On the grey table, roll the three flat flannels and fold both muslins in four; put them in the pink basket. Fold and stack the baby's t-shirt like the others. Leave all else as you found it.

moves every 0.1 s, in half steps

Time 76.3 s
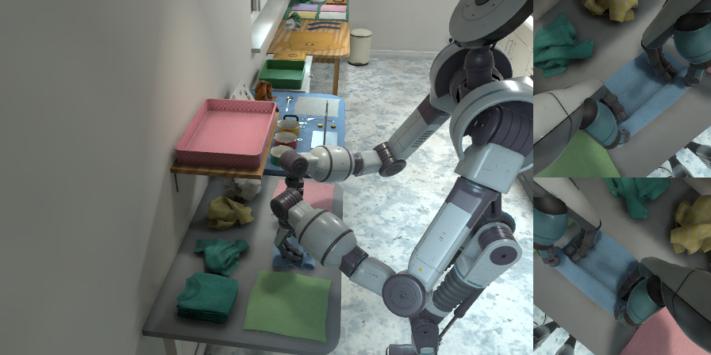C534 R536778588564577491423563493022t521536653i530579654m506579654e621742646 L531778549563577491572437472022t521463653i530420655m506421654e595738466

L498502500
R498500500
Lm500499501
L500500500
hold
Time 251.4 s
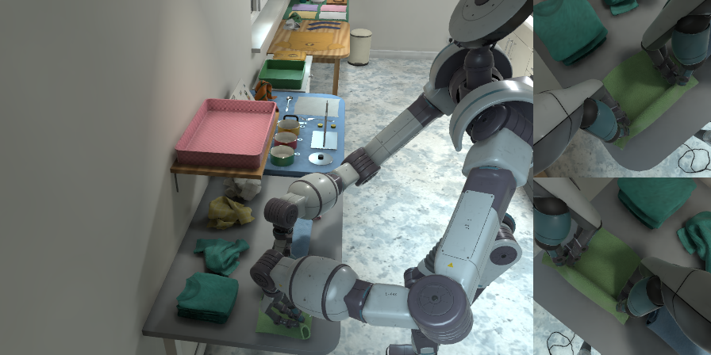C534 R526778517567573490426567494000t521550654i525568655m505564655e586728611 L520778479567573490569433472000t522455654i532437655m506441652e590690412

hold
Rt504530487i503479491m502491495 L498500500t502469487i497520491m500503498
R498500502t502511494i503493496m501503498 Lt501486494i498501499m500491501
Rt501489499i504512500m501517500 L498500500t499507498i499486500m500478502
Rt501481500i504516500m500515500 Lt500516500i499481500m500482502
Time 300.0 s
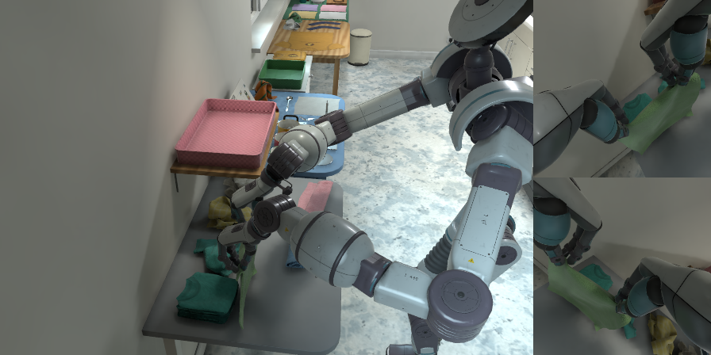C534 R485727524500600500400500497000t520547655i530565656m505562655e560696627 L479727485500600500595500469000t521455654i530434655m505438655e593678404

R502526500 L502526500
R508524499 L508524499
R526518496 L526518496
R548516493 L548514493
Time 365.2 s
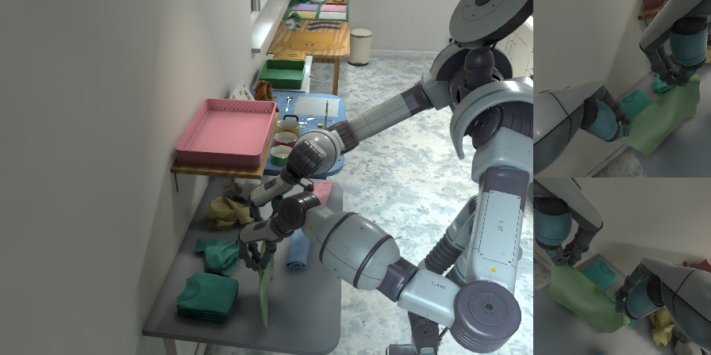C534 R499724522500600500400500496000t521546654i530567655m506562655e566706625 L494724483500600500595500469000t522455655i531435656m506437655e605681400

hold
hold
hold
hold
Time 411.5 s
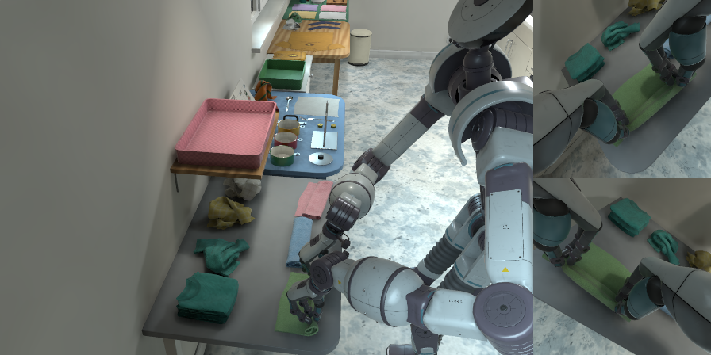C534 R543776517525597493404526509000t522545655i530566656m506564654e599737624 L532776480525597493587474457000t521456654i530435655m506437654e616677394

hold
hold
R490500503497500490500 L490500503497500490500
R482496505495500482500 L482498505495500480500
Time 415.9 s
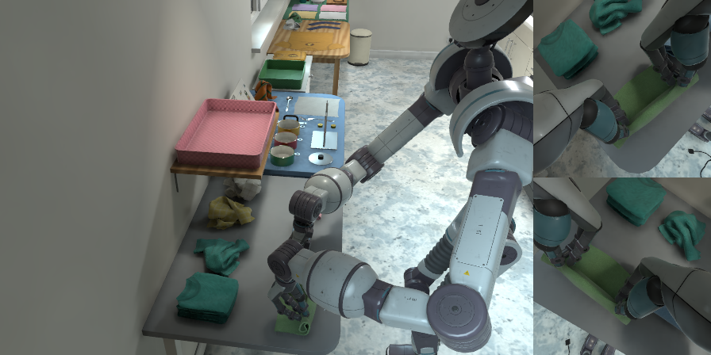C534 R534775520554582485417556506000t522545655i530566656m506564654e591732621 L523775482555582484573444462000t521456654i530436655m506437654e599693409

R476506506497500488500 L478508507497502488500
R478508506497500488500 L478508506497502488500
R480506505497500490500 L480506505497500490500
R484506507497502492500 L484504505497500492500
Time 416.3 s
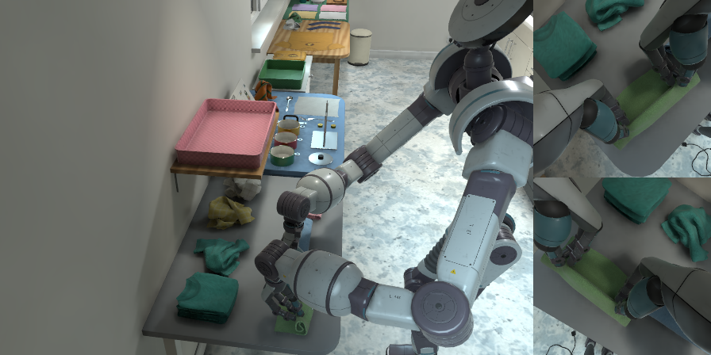C534 R530776521561577483422563504000t522545655i530565656m506564654e589730619 L519776483561577483568438462000t521456654i530436655m506437654e593696414

R486504505497500492500 L486504505497500492500
R488504503498500494500 L488506505498500494500
R492504503 L492504503498500496500
hold
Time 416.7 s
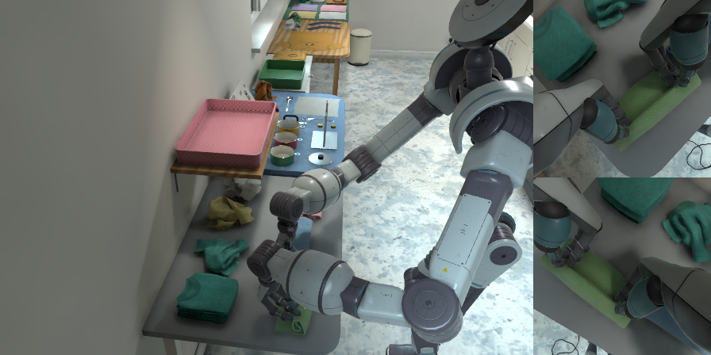C534 R527777521564574482425566504000t522545655i530565656m506564654e588729618 L517777484564574482566434463000t521456654i530436655m506437654e589698418

R500500500500500500500
hold
hold
hold
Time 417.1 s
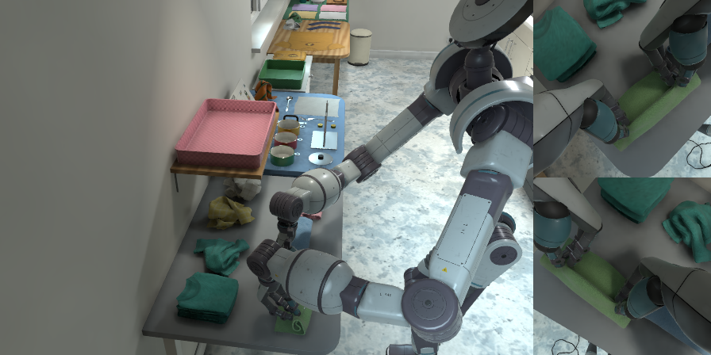C534 R528776521564574482425566504000t522545655i530565656m506564654e588729618 L517777484564574481566434463000t521456654i530436655m506437654e589698418

hold
hold
hold
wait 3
R498500502503500508500 L496502500503500508500
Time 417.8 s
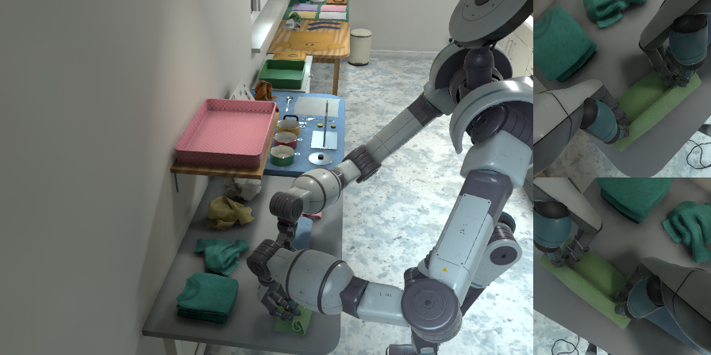C534 R527777521564574482425566504000t522545655i530565656m506564654e588729618 L517777484564574481566434463000t521456654i530436655m506437654e589698418

R494500502505500514500 L494502500505500514500
R494500502505500518500 L494500500505500518500
R496500500505500520500 L494500502505500520500
R496502502505500520500 L496500500506500522500
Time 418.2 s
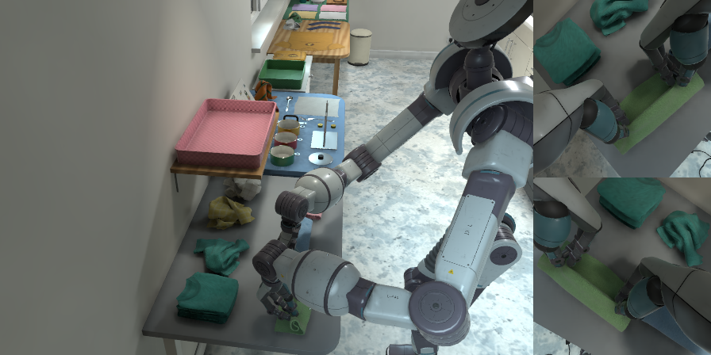C534 R526777522555582484418557506000t522545655i530566656m506564655e589730620 L516777485556582484572443461000t521456654i530436655m506437654e593697415

R498502502506500522500 L498500500506500522500
R498502502506500522500 L498500500507500522500
R500502498505500520500 L500502500507500520500
R500500500505500512500 L500500500505500514500
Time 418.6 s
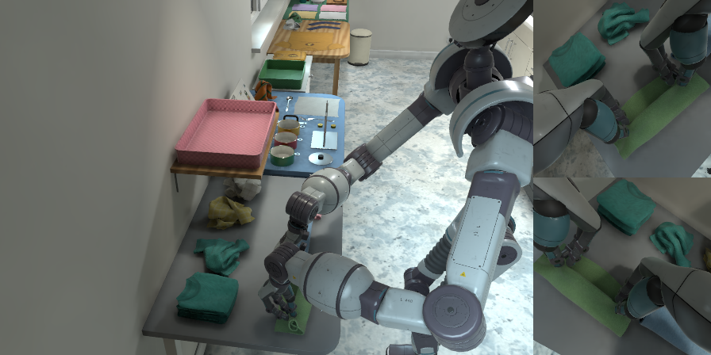C534 R525777522543590487410544508000t522545655i530566656m506564655e590731623 L515778485543589488580456459000t521456654i530435655m506437654e599695410

hold
hold
R498500500
hold
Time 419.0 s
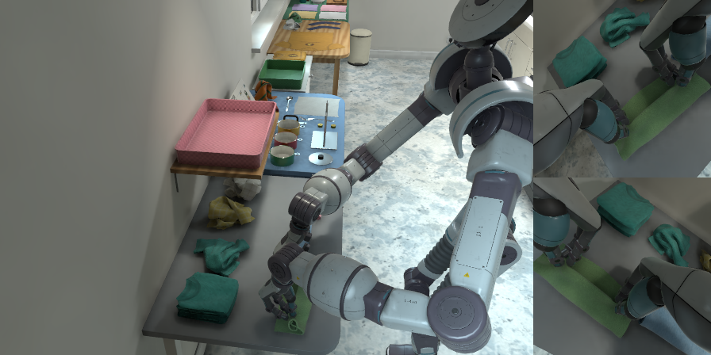C534 R525778522541590488410542508000t522545655i530566656m506564655e590731623 L514778485541591489581458459000t521456654i530435655m506437654e600695409

Rt500513496i499490497m500498499
Rt500507497i500497498m500503499 Lt501494498i500502499m500497500
Rt500499498i500506499m500510500 Lt500501499i500492500m500490501
Rt500494499i500509499m500512500 Lt500505499i500488500m500487501
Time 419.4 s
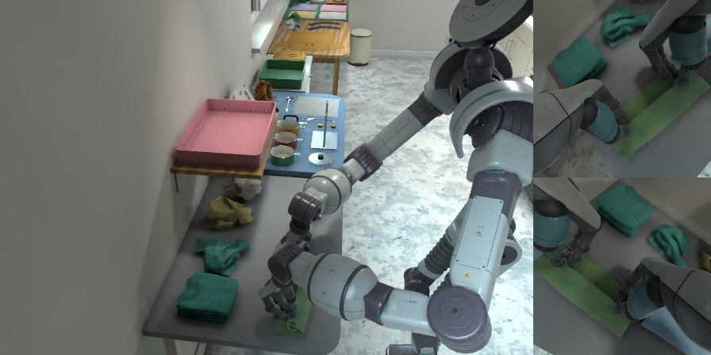C534 R525778522541590488410542508002t522545653i530567655m506568654e590731623 L514778485541591489581458459002t521455653i530433655m506433654e600695409

Rt500493500i500512500m500510501 Lt500507499i500485500m500490500
Ri500508500m500505500 Lt500505500i500493499m500495500
Ri500503500m500501500 Li500499499m500498500
hold
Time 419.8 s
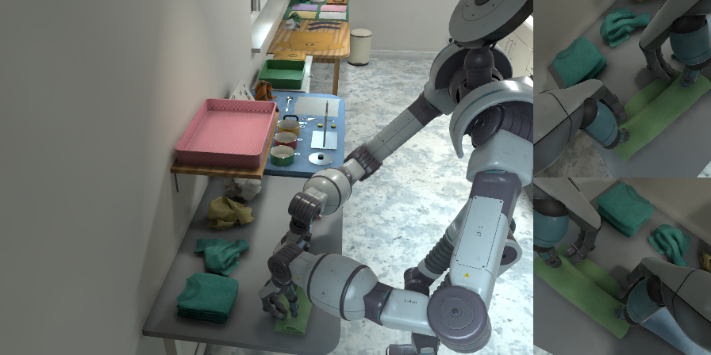C534 R525778522541590489410542508018t522538653i530577655m506577654e590731623 L514778485541591489581458459019t521462653i530422654m506423654e600695409

Ri500499500
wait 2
R498500500503500510500 L498500500501500508500
R494498502505500518500e499498514 L494498500503500516500
R496496502506500522500 L494496500506500522500e523484478
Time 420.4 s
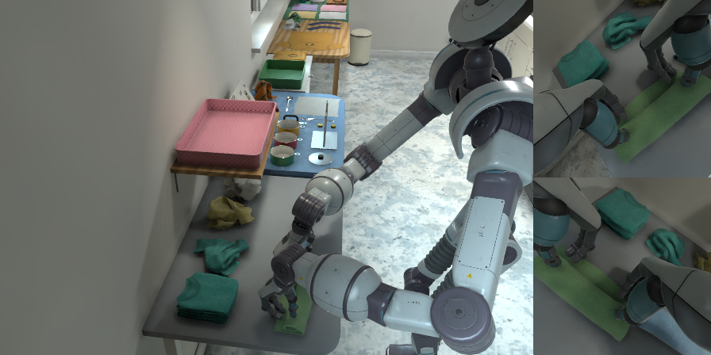C534 R524777523534594491407535509018t522538653i530577655m506577654e590731624 L513778485534593490584465458019t521462653i530422654m506423654e602694408

R494496502506500522500 L496496502507500522500
R498498498506498522500 L498498500507500522500
R498500500506500522500 L498500500507500522500
R500500500507500522500 L498500500506500522500
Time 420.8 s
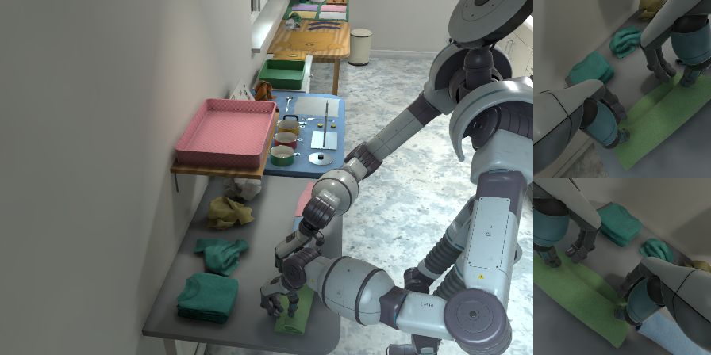C534 R522777523519598494402520510018t522538653i530577655m506577654e591731626 L512777486520598495588480457019t521462653i530422654m506423654e607691404

R500500500507500520500 L500500502506500522500
hold
R500500500500500504500 L502500500502500506500
hold
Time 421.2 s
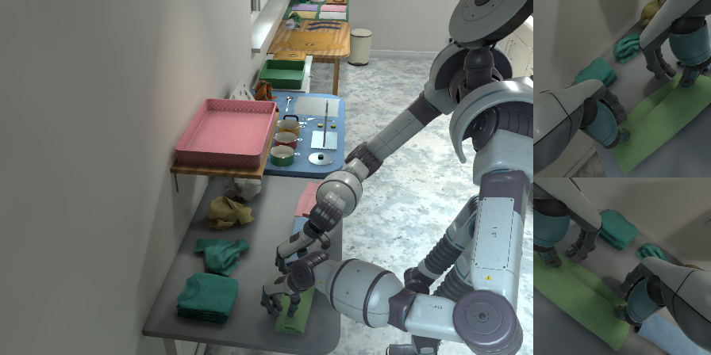C534 R522777523512599497401512510018t522538653i530577655m506577654e592731627 L512777486512599497589488457019t521462653i530422654m506423654e611690402

hold
R500496500500500504500t500499500i500502500m500502500 L498496498500500502500t500502500i500498500m500498500
R500490500502500506500t500495500i500505500m500505500 L498490498500500504500t500504500i500495500m500495500
R500488500502500506500 L498488500502500506500t500504500
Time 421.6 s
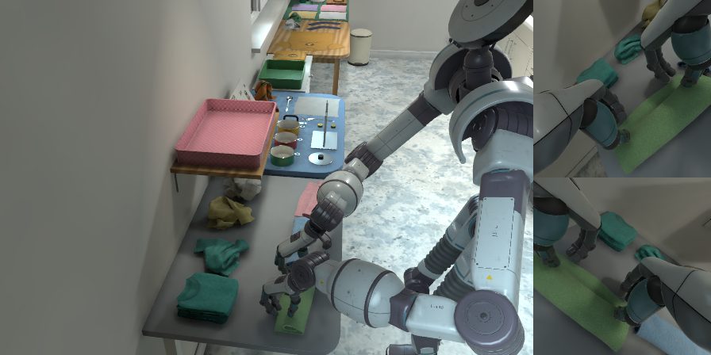C534 R522776523509600497401510511024t522535653i530580655m506580654e592731627 L511776486510599497589490457025t521465653i530419654m506419654e611689401

R498488500502500506500 L500488502502500506500
R498490500502500506500t500499500 L500488500502500506500
R500488500503500508500e494494504 L502488500503500508500
R512488497503500510500e498496504 L512492495503500510500
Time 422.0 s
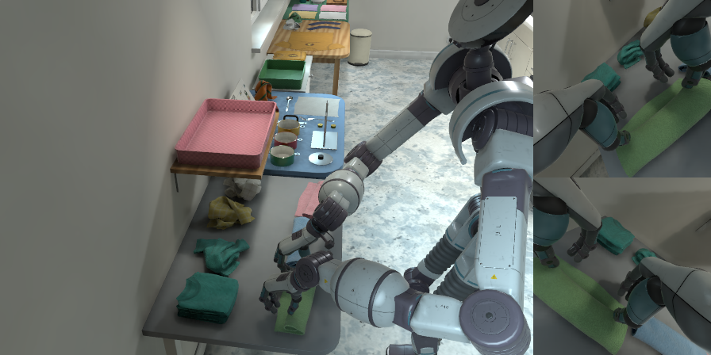C534 R522773523504600499401505511028t521534653i530582655m506582655e591731627 L511774486505600499590495456028t521466653i530417654m506418654e613688400

R524492494503500512500 L522492493503500512500
R531494490505500514500 L529492490503500514500
R531494490505500514500 L532492492503500516500
R529492490505500514500 L532494492505500516500
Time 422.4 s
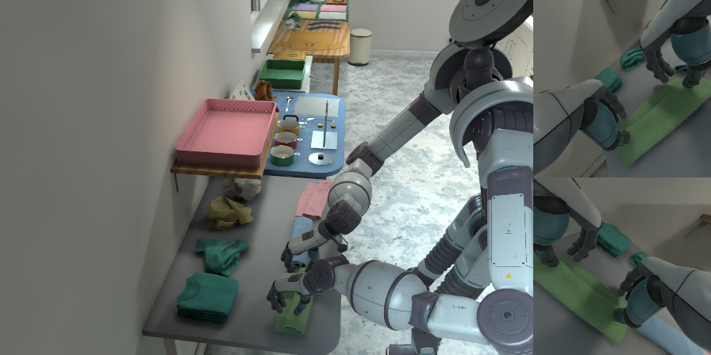C534 R527772522495600502401495511028t521533653i530582655m506582655e593732628 L517772484495600501590505457028t521466653i530417654m506418654e619683396

R528494492503500514500 L528494494505502514500
R518496495 L518496495
hold
R498500500502500500500
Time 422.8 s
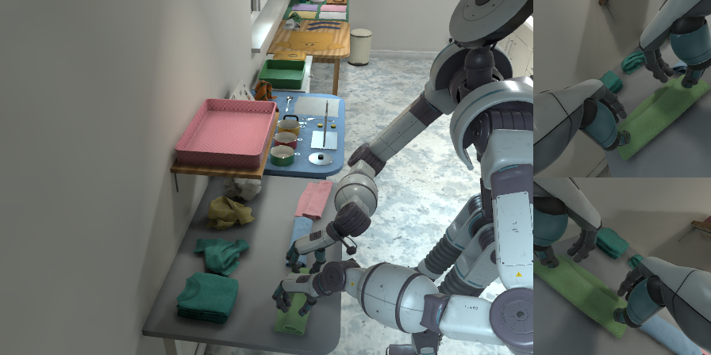C534 R530771521490599502401490511028t521533653i530582655m506582655e595733628 L520771483490599503589510456028t521466653i530417654m506418654e624679393

hold
hold
hold
hold
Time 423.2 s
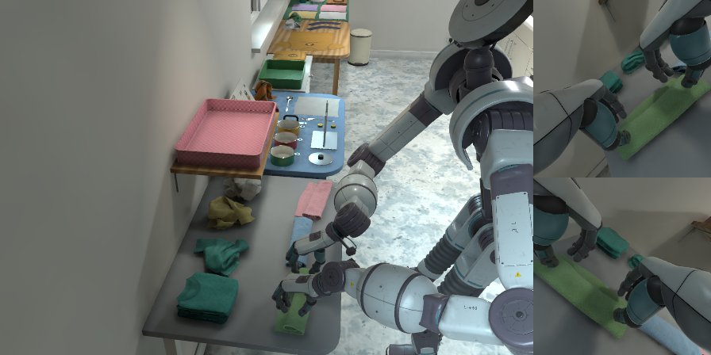C534 R530771521490599503401490510028t521533653i530582655m506582655e595733627 L520771483490599503589510456028t521466653i530417654m506418654e624679393

R502500500
R502498500
hold
R500500500
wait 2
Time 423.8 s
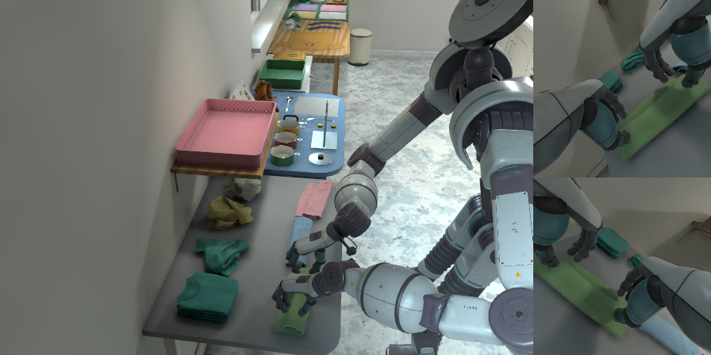C534 R530771521490599503401490510028t521533653i530582655m506582655e595733627 L520771483490599503589510456028t521466653i530417654m506418654e624679393

R510504495500500502500 L510504497500498502500
R518508493500498506500e504502500 L520508495502498506500
R525510490502498506500e506504500 L526512492502498506500
R524508492502500506500e506504500 L523510490503500508500
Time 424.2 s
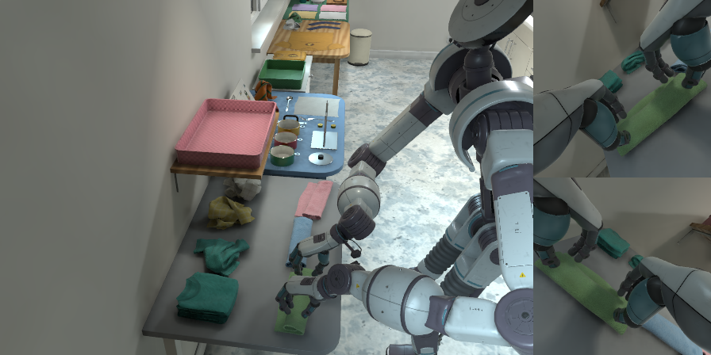C534 R533772520487599504401487510028t521533653i530582655m506582655e596734627 L522773483487599504589513457028t521466653i530417654m506418654e627679392

R524510492502500506500 L523512490500500506500
R520512493502498506500 L523512490500498506500
R514514495500498506500 L516512495e518502497
R508516497500500504500 L510514499502500504500e510506501
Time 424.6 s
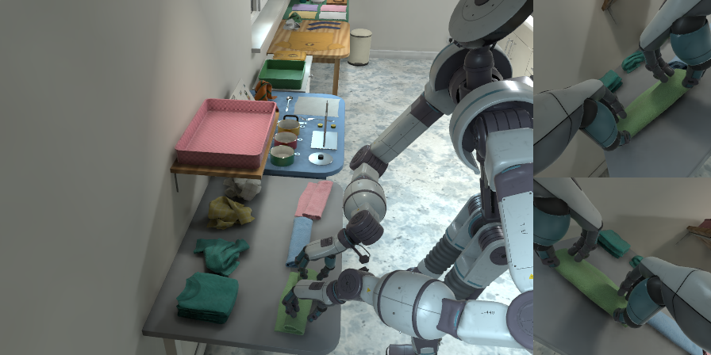C534 R537774518483598505402483509028t521533653i530582655m506582655e597735627 L527775481484599504589517458028t521466653i530417654m506418654e632679392

R504516500 L502516500
R500514498500500502500 L502514500500500502500
R502516500 L502516498
R500514500 L500514500
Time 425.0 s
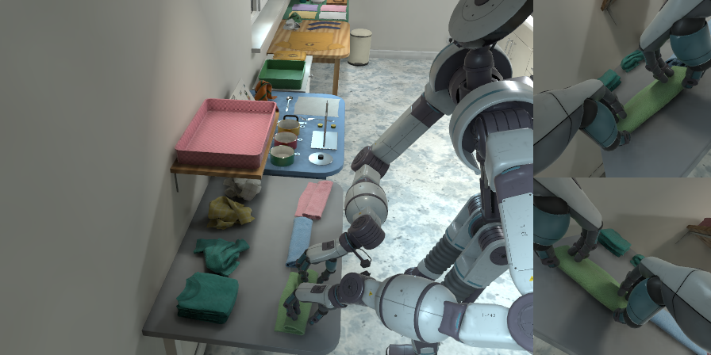C534 R537778518482598505402481509028t521533653i530582655m506582655e599736627 L527778481482598505589518458028t521466653i530417654m506418654e633681392

R500512500 L500514500
R500514500 L500514500
R500514500 L500512500
R500512500 L500512500
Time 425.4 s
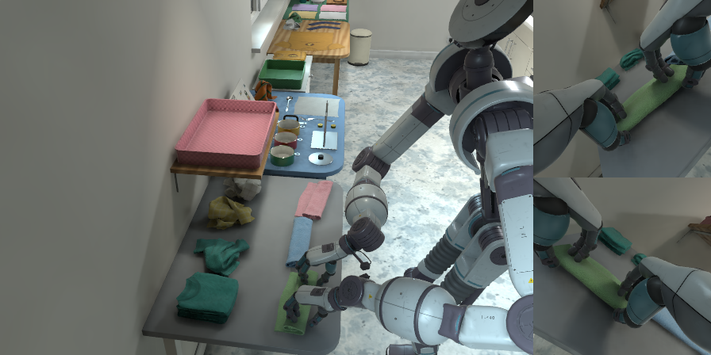C534 R537780518482598505402481509028t521533653i530582655m506582655e600736627 L527780481482598505589518458028t521466653i530417654m506418654e634683393

R500508500 L500510500
Li499501500
L500504498500500500500
hold
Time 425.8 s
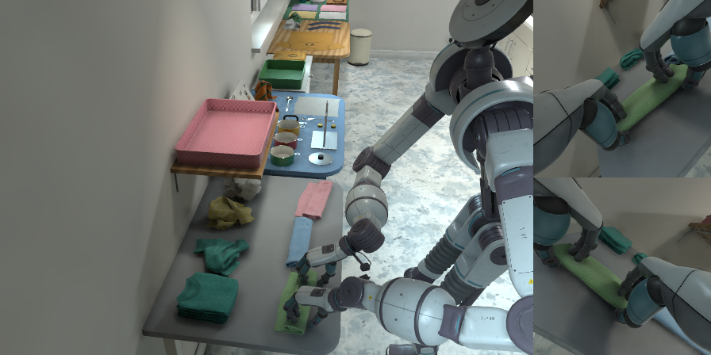C534 R537781518482598505402481509028t521533653i530582655m506582655e600737627 L527781481481598505589519458028t521466653i530417654m506418654e634684393

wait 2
Rt500503500i500497500m500498500 Lt500498500i500502500m500501500
Rt500506500i500494500m500495500 Lt500496500i500505500m500504500
Rt500506500m500495500 Lt500496500
Rt500505500i500493500m500495500 Lt500496500i500505500m500505500
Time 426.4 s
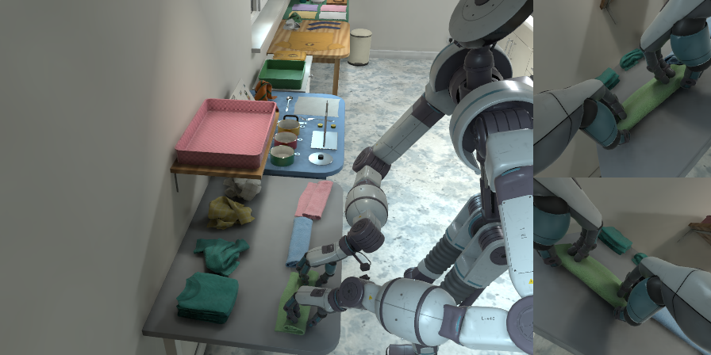C534 R537781518481598505402481509020t522538653i530578655m506579655e600737627 L527781481481598505589519458022t521463653i530420655m506420654e634684393

Rt500505500i500493500m500495500 Lt500496500i500506500m500505500
Rt500505500i500493500m500494500 Li500507500m500505500
Rt500505500i500491499m500494500 Lt500496500i500508499m500505500
Rt500505500i500491499m500494500 Lt500496500i500508499m500505500
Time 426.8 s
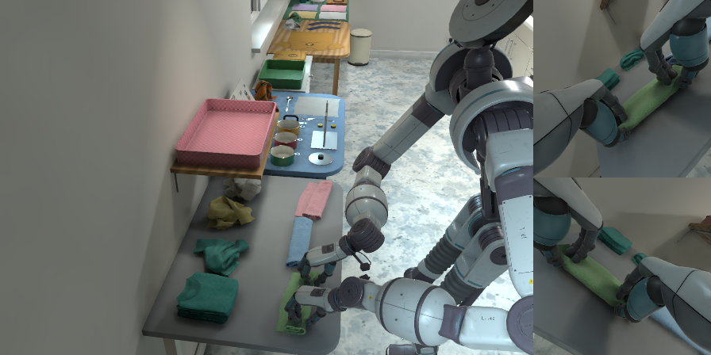C534 R537781518481598505402481509008t522544654i530572656m506573655e600737627 L527781481481598505589519458013t521459653i530424655m506425655e634684393

Rt499505500i500491499m500493500 Lt500496500i500503499m500506500
Rt499506500i499497499m500493499 Lt500496500m500506499
Rt499507499m500492498 Lt500496500m500506499
Rt500505498i499493498m500496498 Lt500496500m500506499
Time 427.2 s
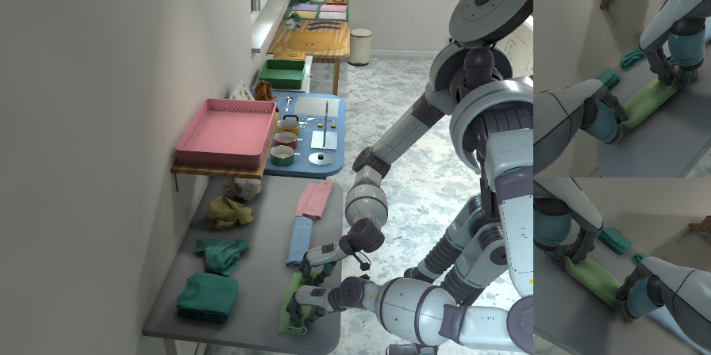C534 R537781518481598505402481509001t522547655i530570656m505568656e600737627 L527781481481598505589519458005t522454653i530426655m506430655e634684393

Rt500508497i500489497m500496498 Lt500496500m500501500
Rt501511497i500487497m501495498 Lt500496500
Rt501512497 Lt500495500
Lt500495500
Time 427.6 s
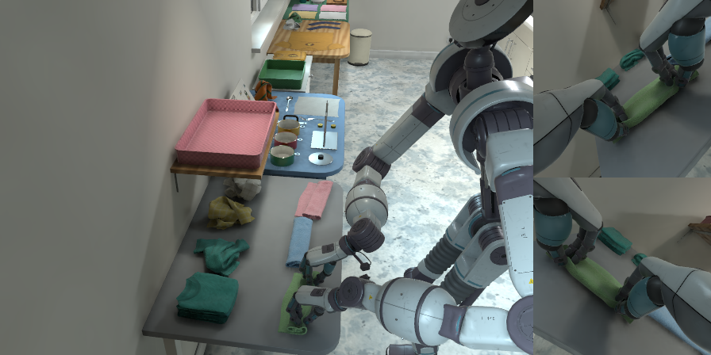C534 R537781518481598505402481509000t522546654i530567656m506566655e600737627 L527781481481598505589519458002t522451654i530426655m506431655e634684393

Rt500513496i499489496m500495498
Lt500494498i500504499m500503499
Lt500491496i500507498m500505498
Lt500491496
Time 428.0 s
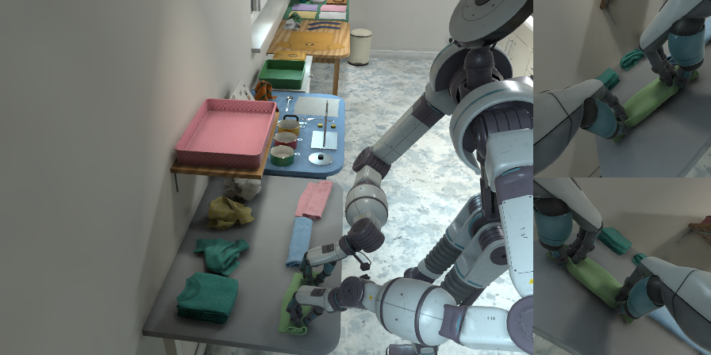C534 R537781518481598505402481509000t522547654i530567656m506566655e600737627 L527781481481598505589519458000t522449653i530427655m505431655e634684393

Li499507498
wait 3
R496498502499500490500 L496500498497500490500
R492490503497500480500e486492503 L492492499495500480500
R488484503494500474500e484490503 L488484499492500474500
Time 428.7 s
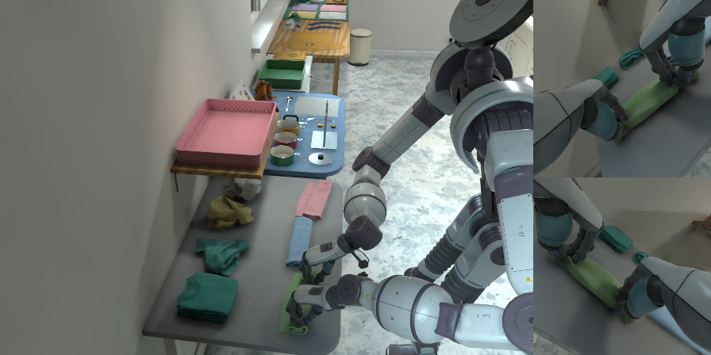C534 R537779518487599504401487509000t522547654i530567656m506565655e599736627 L527780481487599504589514457000t521449653i530428654m505432654e629681393

R488482505492500474500e486490501 L486482501492500472500t501490497
R484480505492500472500 L482482503492498470500
R478482507492500468500 L478484506492498468500
R474486508492500466500 L476486506492500466500
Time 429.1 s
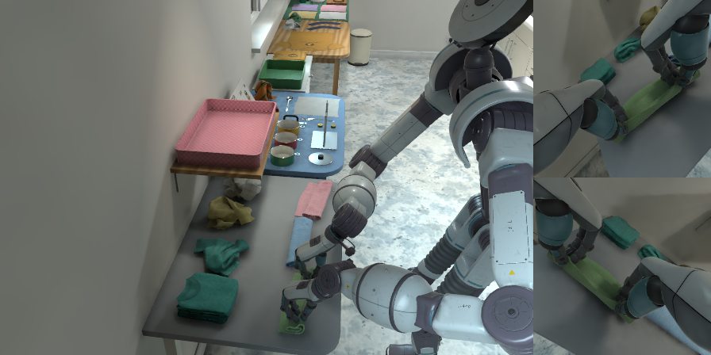C534 R535776519507600498401507509000t522547654i530567656m506565655e596734626 L524777482506600498591493458000t521450653i529428654m505432654e619679394

R472488508492502466500 L474486506492500466500
R472488508490500469500 L472488508492500466500
R470492508490500471500 L471492510492500470500
R470494508492500474500e478484494 L469492510492500472500
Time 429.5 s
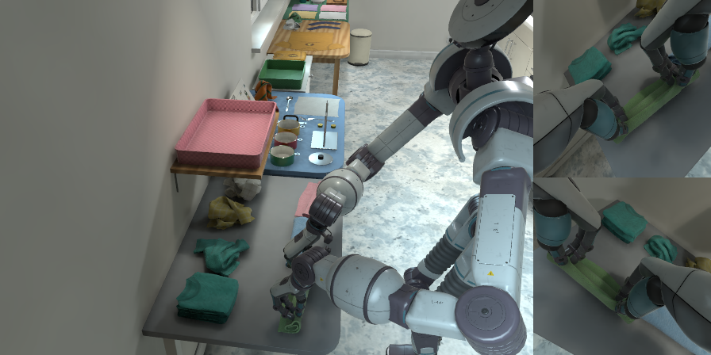C534 R530774520529596492405529508000t522546654i530567656m506564655e593732624 L520774483528596493586472459000t521450654i529429654m505432654e609685400

R472494508494500476500 L470494508492500474500
R480494505495500484500 L480496505495500482500
hold
hold
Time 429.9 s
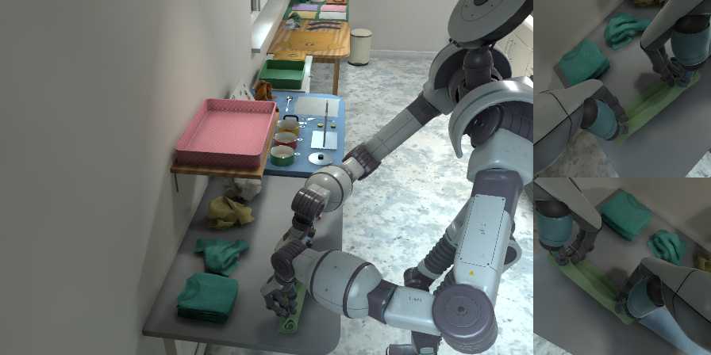C534 R526773521540591489409541507000t522546654i530566656m506564655e589730623 L516773484540591490582459460000t521450654i529429654m505433654e601690406

hold
hold
hold
R498504502
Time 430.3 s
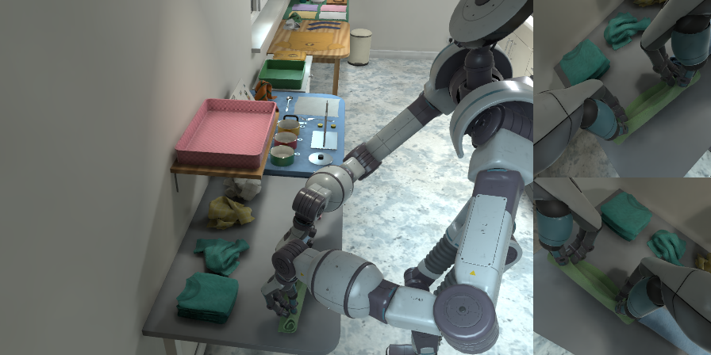C534 R526772521539591489409540507000t522546654i530566656m506564655e589730623 L516773484540591490582460460000t521450654i529429654m505433654e601690406

R498506502 L500502500
hold
hold
hold
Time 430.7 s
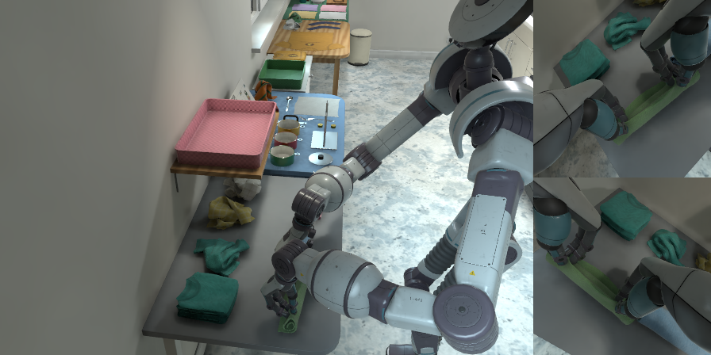C534 R526773521539591489409540507000t522546654i530566656m506564655e590730623 L516773484540591490582460460000t521450654i529429654m505433654e601690406

R488502505499500492500 L488504501497500492500
R476502508497500484500 L476504506495500486500
R468502508495500480500 L468504508495500482500
R468502508495500480500 L468502508495500480500
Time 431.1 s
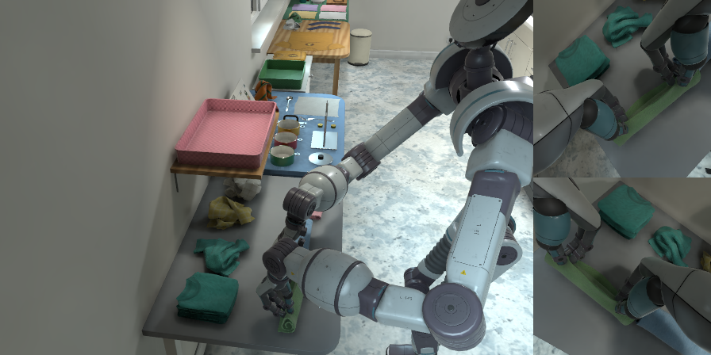C534 R523773522547587488412548506000t522546654i530566656m506564655e587729621 L513774485546588488579453461000t521450654i529429654m505433654e596694410

R470504508495500482500 L472504508495502482500
R472504508495500486500 L472506508495502484500
R474508508495500486500 L474508508495500486500
R474506508497500488500 L474508508495500486500
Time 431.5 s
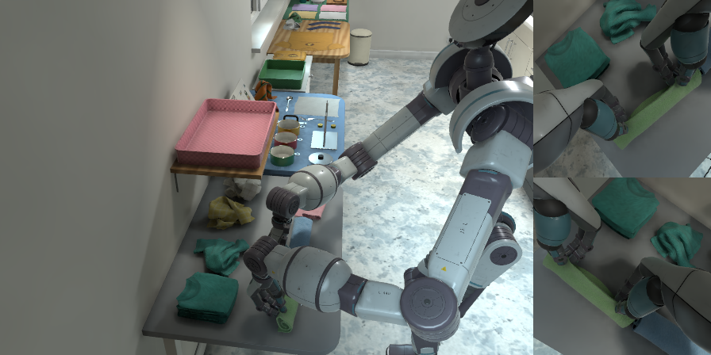C534 R518774524557581485419558504000t522546655i530566656m506564654e584726618 L508774486557581485572442462000t521450654i529429654m505433654e587698419

R476508508497500492500 L476508508
R480508505498502496500 L480508505498500496500
R484510505 L484508503498500498500
R486508505500500500500 L486508505
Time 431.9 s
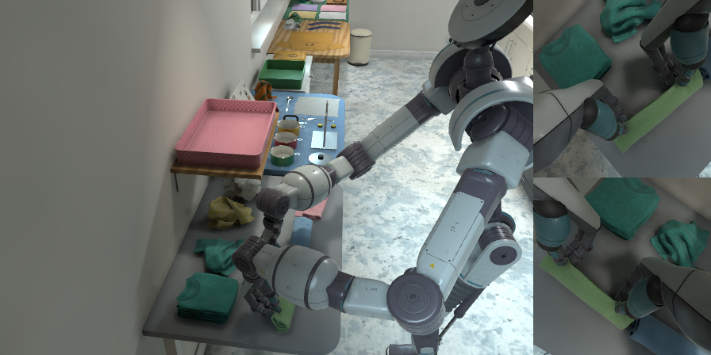C534 R513776525560578483421561504000t522546655i530566656m506564654e582725616 L503776487560578483570438463000t521450654i529429654m505433654e582699424

R488506505502500506500 L488508503500500506500
R490504503503500512500 L490504501503500512500
R494504500505500516500 L494504500505500516500
R498504500505500516500 L496502500505500518500
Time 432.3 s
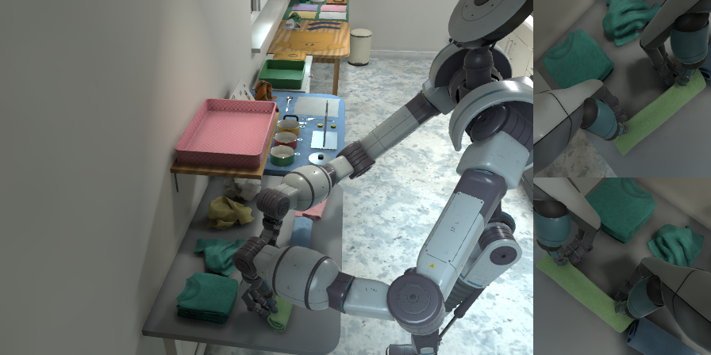C534 R511777525555582485417556505000t522546655i530566656m506564654e582725617 L501777488555582485573443462000t521450654i529429654m505433654e583700423

R498502502505500518500 L498502500505500518500
R498502502505500518500e505502520 L498500500505500518500
R500502500505500516500 L500502500505500518500
R500500500503500516500 L500502500505500516500
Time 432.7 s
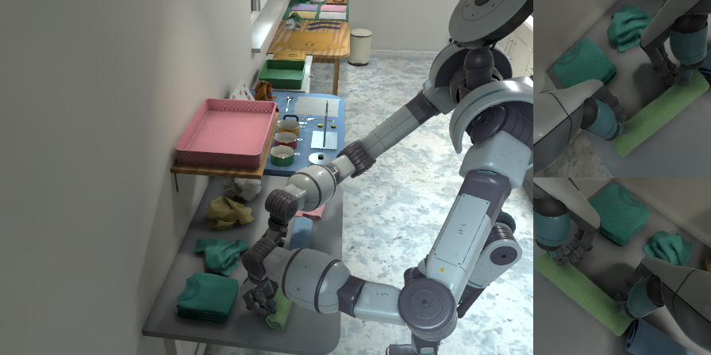C534 R510778526545589488411546507000t522546654i530566656m506564655e583725620 L500778488545589488580454460000t521450654i529429654m505433654e589699419

L500502500503500510500
hold
hold
R498502500
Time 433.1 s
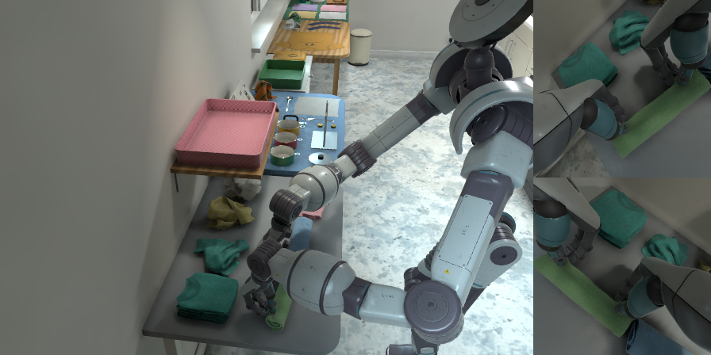C534 R510778526541591488409542507000t522546654i530566656m506564655e584726621 L500778488541591489581458460000t521450654i529429654m505433654e590699418

Lt501490497
Rt500508497i499495498m500501499 Lt501495498i500502499m501499500
Rt500499498i500507500m500508499 Lt500505499i500497500m500494500
Rt500492499i500513500m500513500 Lt500512500i500494500m500490500
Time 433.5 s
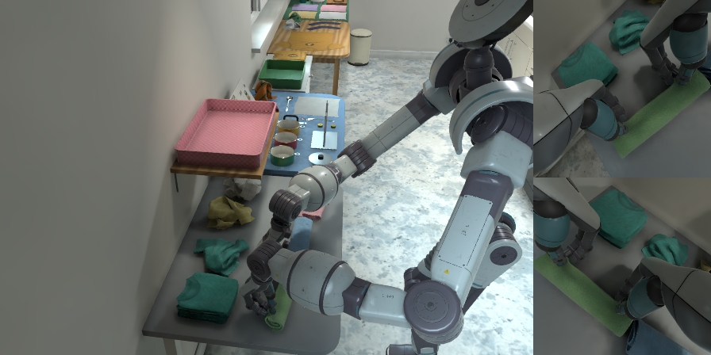C534 R510778526541590488410542507001t521546654i530568656m506567654e584726621 L500778488541591489581458460001t521451653i530427654m506430654e590699418

Rt500491500i500511499m500512501 Lt500513500i500494500m500491500
Lt500508500
Ri500501499m500502500
hold
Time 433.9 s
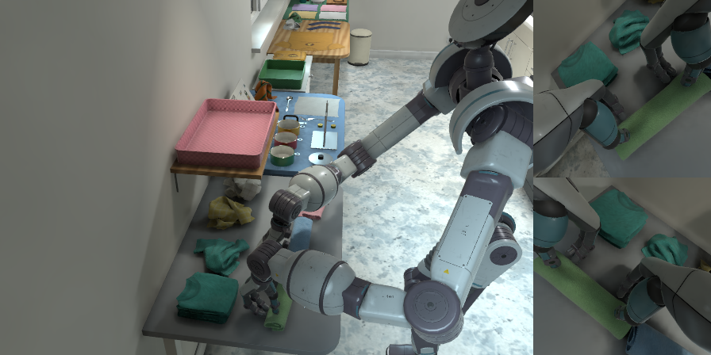C534 R510778526541590489410542507020t521538654i530578654m506578655e584726621 L500778488541591489581458460020t521462653i530422654m506421654e590699418

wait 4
R502498500 L500498500
hold
hold
R500500500
hold
hold
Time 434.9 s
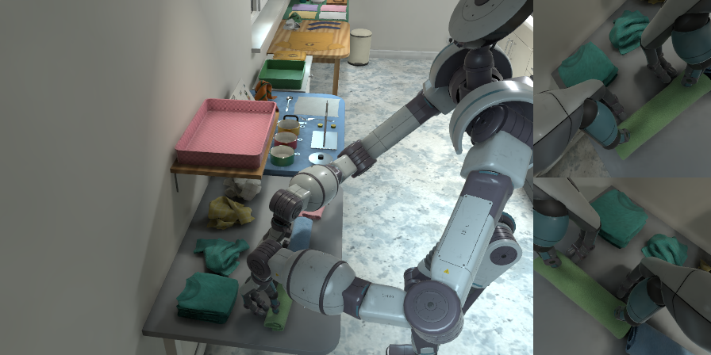C534 R510777526541590488410542507020t521538654i530578654m506578654e584726621 L500778488541591489581458460020t522462653i530422654m506421654e590699418

R496498500503500510500 L498498502503500508500
R494496500505500518500 L494496502505500518500
R494496500507500522500 L492494501506500522500
R494494500506500522500 L494496500506500522500
